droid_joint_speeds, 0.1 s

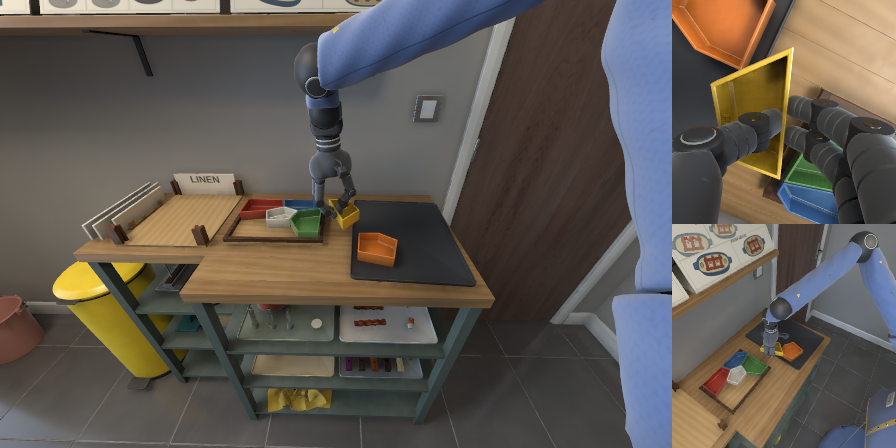R joints 136 22 -130 106 -66 33 66, 742 -131 119, 1 -9 -100, -15 98 -9, 0, tips 0 -11 176, 15 10 177, -15 9 178. Torso joints 505. Base. Head -11 34. Camera 143 -20 479, 81 -15 -56, -19 -98 0

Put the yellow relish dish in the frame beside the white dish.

[-0.03, -0.24, 0.05, -0.08, 0.21, -0.01, -1.01, 1.00, 0.000, 0.000, 0.000, 0.000, 0.000, 0.000, 0.000, 0.000, 0.000, 0.009, 0.000, 0.000, 0.00, 0.00, 0.00]
